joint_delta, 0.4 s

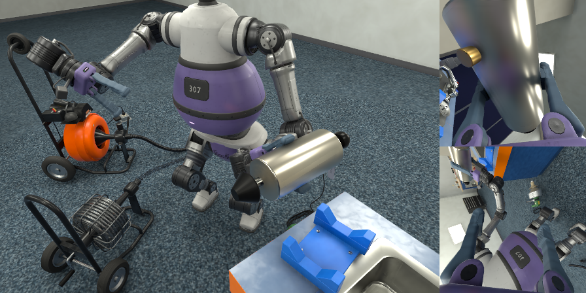R joints 67 11 -36 76 -83 99 59, 518 0 244, -28 74 -61, -12 -66 -74, 100. L joints 12 25 -9 98 -95 -69 -4, 518 491 207, 38 73 57, -27 -50 82, 91. Torso joints 144. Camera 955 587 575, -68 -43 -59, -50 87 -5

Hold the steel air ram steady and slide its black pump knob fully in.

R499502501504501500501500 L558478516377472450514490
